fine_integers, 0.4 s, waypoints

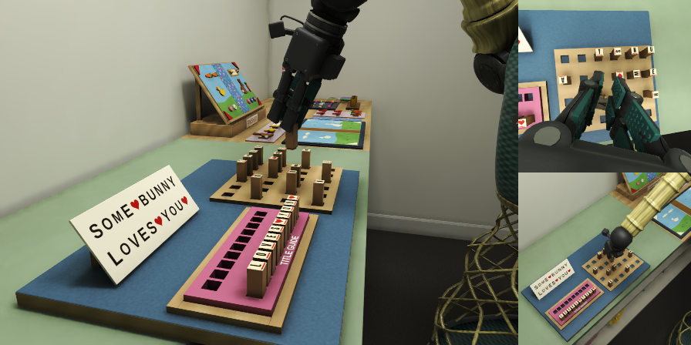R 705 32 926, 28 -31 -91, -71 -70 2, 15. Camera 866 703 1036, -16 -94 -30, -99 16 1
70506,3153,92619,26759,-11183,5817,1508

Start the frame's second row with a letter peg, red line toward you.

73776,9098,92654,30656,-252,6595,825
